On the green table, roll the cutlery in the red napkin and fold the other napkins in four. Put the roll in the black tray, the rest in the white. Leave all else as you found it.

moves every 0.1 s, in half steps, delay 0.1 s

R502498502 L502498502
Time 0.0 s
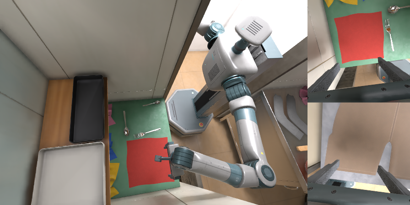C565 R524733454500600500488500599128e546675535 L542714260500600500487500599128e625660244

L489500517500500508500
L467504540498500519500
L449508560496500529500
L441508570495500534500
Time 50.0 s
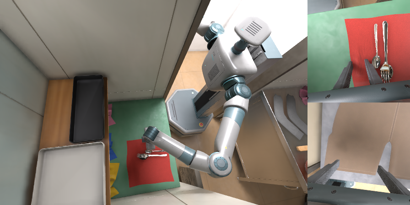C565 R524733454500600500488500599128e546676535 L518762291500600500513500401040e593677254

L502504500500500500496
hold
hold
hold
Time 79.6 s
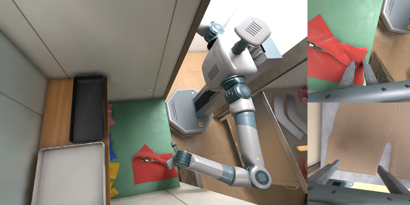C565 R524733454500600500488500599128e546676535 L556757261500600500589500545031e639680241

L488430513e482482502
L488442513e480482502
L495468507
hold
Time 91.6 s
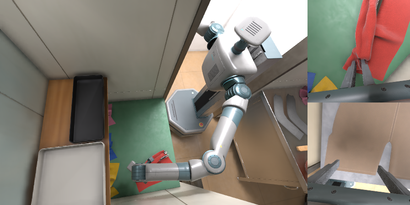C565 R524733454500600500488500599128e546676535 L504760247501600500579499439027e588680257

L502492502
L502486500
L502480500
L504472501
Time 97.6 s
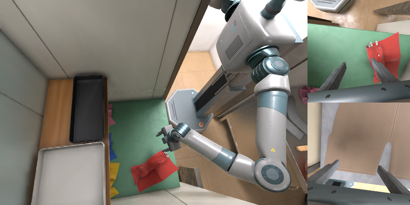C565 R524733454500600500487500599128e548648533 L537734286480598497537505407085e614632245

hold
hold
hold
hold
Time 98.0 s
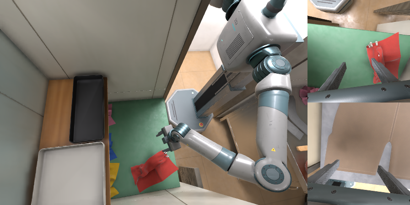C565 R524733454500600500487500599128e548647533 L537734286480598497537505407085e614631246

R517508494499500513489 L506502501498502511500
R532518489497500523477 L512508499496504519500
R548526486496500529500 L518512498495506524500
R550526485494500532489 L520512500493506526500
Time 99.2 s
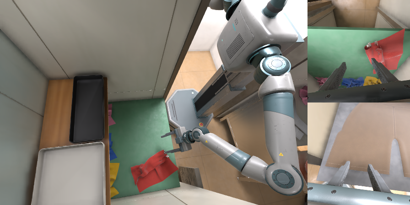C565 R544746446453588494488500599060e558670532 L544741285444582492526509404085e631636243

R530512489496500521500 L513506501
L507500503498502509500
hold
R500500502 L498498502
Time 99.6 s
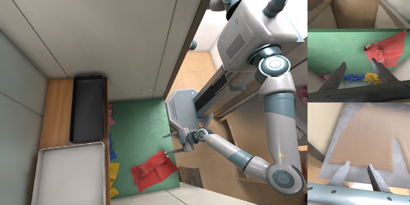C565 R549748444443582493488500599060e563680529 L546742285436576492523509403085e635638243

hold
hold
hold
R505498503
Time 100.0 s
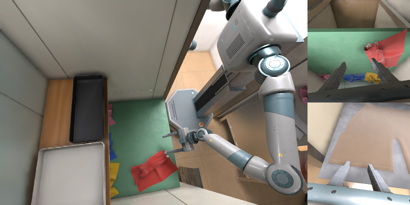C565 R549748444443582493488500599060e563680529 L545743285436576492523509403085e634638243

hold
hold
hold
hold
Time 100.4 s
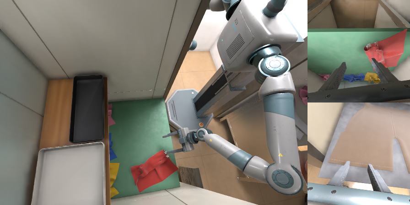C565 R549748445443582493488500599060e563680530 L545743285436576492523509403085e634638243

hold
Le510510500
Le516516501
Le521520502
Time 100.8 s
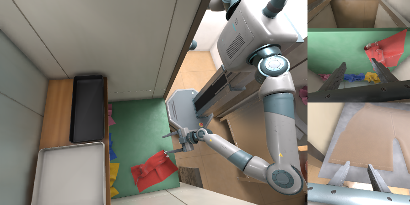C565 R549748445443582493488500599060e563680530 L545743285436576492523509403085e635639243

hold
Le513516503
Le519518502
R502498502
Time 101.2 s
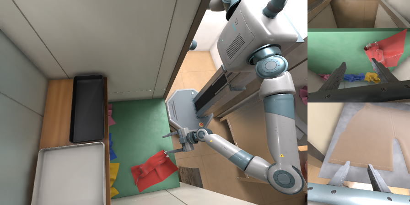C565 R549748445443582493488500599060e563680530 L545742285436576492523509403085e638641243

Le515516503
Le517516503
Le519518502
Le517520505
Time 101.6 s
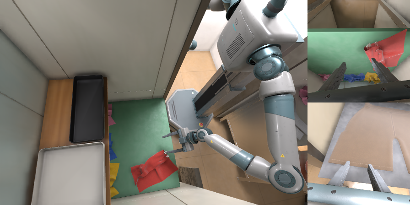C565 R549748445443582493488500599060e563680530 L545743285436576492523509403085e641644243

Le515520505
Le517520505
Le517520505
Le520522506
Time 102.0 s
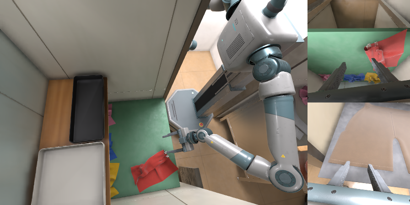C565 R549748445443582493488500599060e563680530 L545743285436576492523509403085e644648244

Le520522506
Le522526508
Le522528510
Le524528509
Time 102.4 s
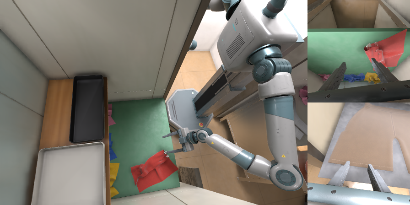C565 R549748445443582493488500599060e563680530 L545743285436576492523509403085e648651245

Le527534513
Le528538515
Le530542518
Le531544520
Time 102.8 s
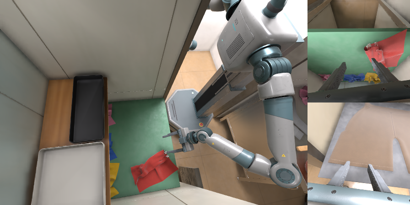C565 R549748445443582493488500599060e563680530 L545743285436576492523509403085e653657247

Le534548524
Le534552527
Le535556531
Le534560536
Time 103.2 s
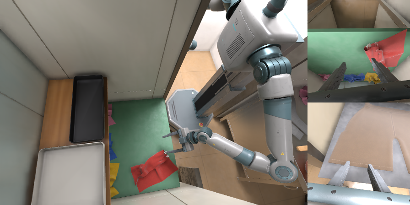C565 R549748445443582493488500599060e563680530 L545742285436576492523509403085e659665251

Le535564540
Le534568546
Le531570551
Le528572555
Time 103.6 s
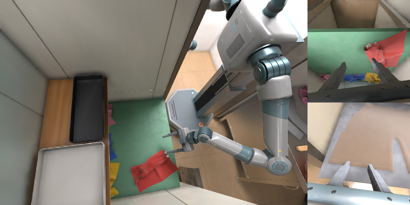C565 R549748445443582493488500599060e563680530 L545743285436576492523509403085e665676258

Le525574560
Le522574565
Le515566560
hold
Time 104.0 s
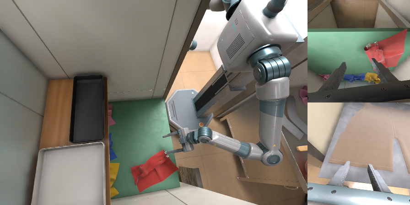C565 R549748445443582493488500599060e563680530 L545743285436576492523509403085e670688268

hold
hold
hold
Re514508507
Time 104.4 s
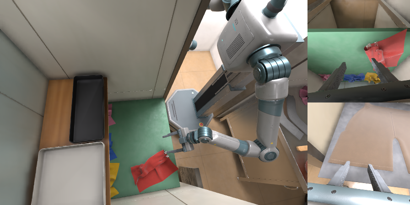C565 R549748445443582493488500599060e563680530 L545743285436576492523509403085e671693273

Re538524514
Re557536521
Re566542521 Le499504504
Re569542518
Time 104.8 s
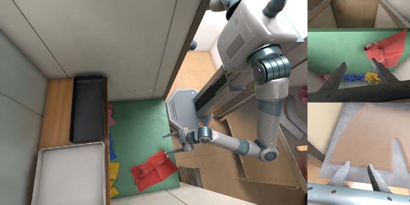C565 R549748444444582493488500599060e568684531 L545743285436576492523509403085e672693273

Re570544514
Re570542510
Re571542507
Re572542503
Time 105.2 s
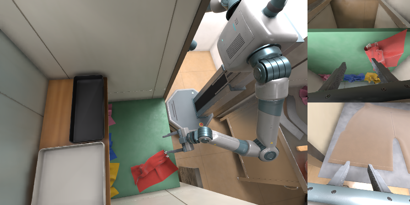C565 R549748445444582493488500599060e581691534 L545743285436576492523509403085e672694273

Re573542499
Re574542494
Re576542492
Re579542487
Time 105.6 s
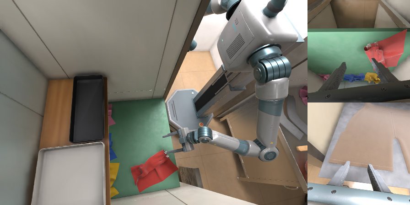C565 R549748445444582493487500599060e594699534 L545743285436576492523509403085e672694273

Re580540481
Re581540477
R500498500500500502500e582540472
Re583540466
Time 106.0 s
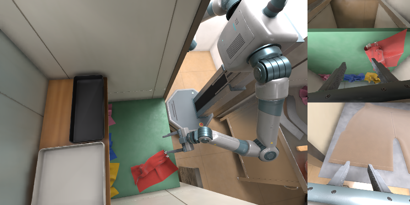C565 R549748445444582492487500599060e608706531 L545743285436576492523509403085e672693273

Re584540462
R502500502e587538455
Re587538449
Re586536441
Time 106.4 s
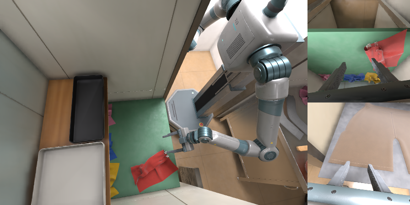C565 R549748444443582492487500599060e623713524 L545743285436576492523509403085e671694273

Re584532435
Re583530427
Re582526421
Re580524416
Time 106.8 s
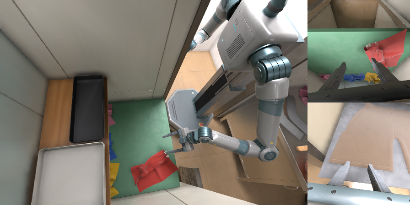C565 R549748444443582492487500599060e638719512 L545743285436576492523509403085e671694273

Re577520408
Re572518403
Re559512414
hold
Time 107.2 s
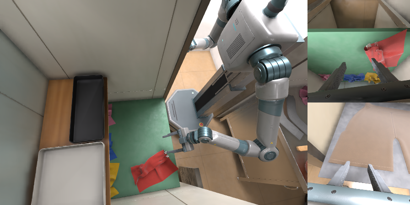C565 R549748444443582492487500599060e651723496 L545743285436576492523509403085e671694273

hold
hold
hold
hold
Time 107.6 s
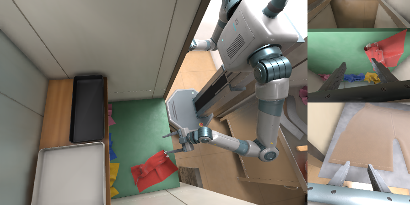C565 R549748444443582493487500599060e656723490 L545743285436576492523509403085e671694273

hold
R519504502501500487500
R539510502503500475500
R552514503503500467500
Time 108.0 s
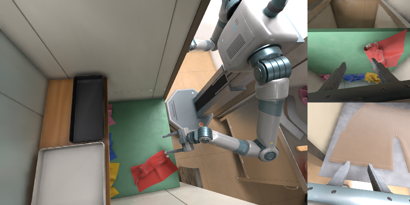C565 R551748444446584493487500599060e655724490 L545743285436576492523509403085e671694273

R552514503503500467500
R537510502503500477500
hold
hold
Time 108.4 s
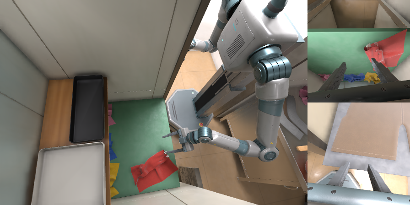C565 R559751444462592495487500599060e651725486 L545743285436576492523509403085e671694273

hold
hold
hold
hold
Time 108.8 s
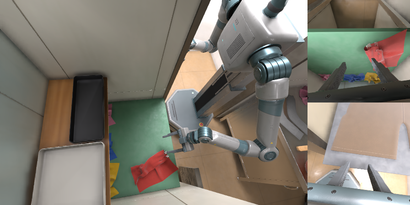C565 R559751445462593495487500599060e651725486 L545743285436576492523509403085e671694273

R498500502
hold
hold
hold
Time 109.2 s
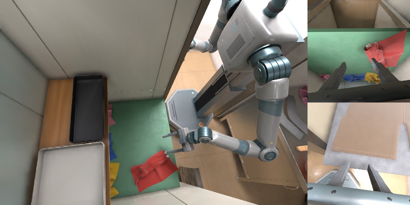C565 R559751445462593495487500599060e650726486 L545743285436576492523509403085e671694273

hold
L501496504
L501496506 B500501500
L502496508 B500502500
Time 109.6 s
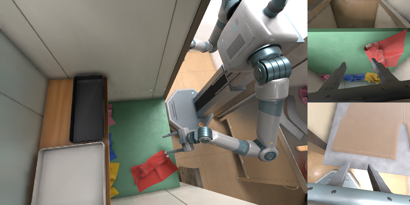C565 R559751445462593495487500599060e650726486 L545743285436576492523509403085e671694273

L502498508 B500503500
L500498510 B500504500
L499498513 B500505500
L499498515 B500506500
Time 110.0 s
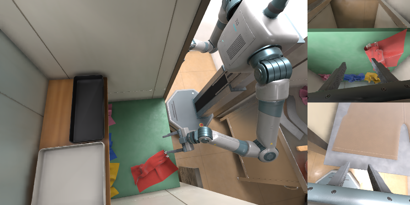C565 R559751443462593495487500599060e650726484 L545742285436576492523509403085e671694273

L499498516 B500507500
L500498518 B500508500
L500498520 B500508500
L501498522e497516513 B500509500
